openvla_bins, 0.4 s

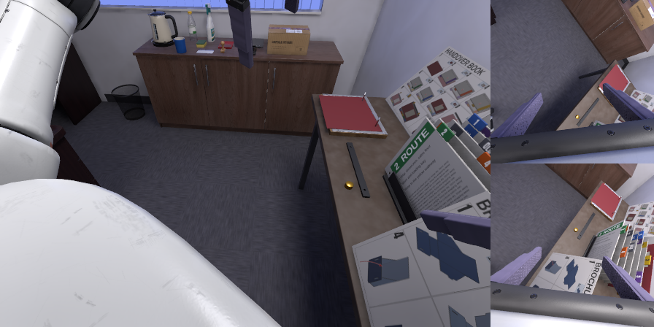R 299 43 275, 7 11 99, 91 -41 -2, 128. L 43 -234 391, 8 23 97, 59 -79 14, 128. Base. Head 40 45. Camera 1343, 0 -71 -71

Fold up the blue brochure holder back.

128 128 128 128 128 128 255 128 128 128 128 128 128 255 162 128 125 128 128
